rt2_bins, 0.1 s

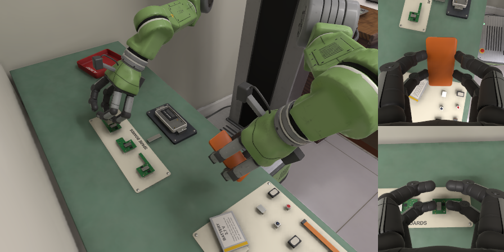R 610 -15 55, 66 -6 -75, -9 -100 0, 14, tips 18 -15 131, 18 15 131, -18 15 131, -18 -15 131. L 502 318 121, 5 -54 -84, -100 -8 0, 40, tips 18 28 146, 18 -28 146, -18 -28 146, -18 28 146. Base. Camera 782 510 503, -48 -54 -69, -76 66 1

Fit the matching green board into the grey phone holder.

0 127 129 122 128 127 128 226 128 128 128 128 128 128 128 128 128 128 128 128 128 128 128 128 128 128 204 128 128 128 128 128 128 128 128 128 128 128 128 128 128 128
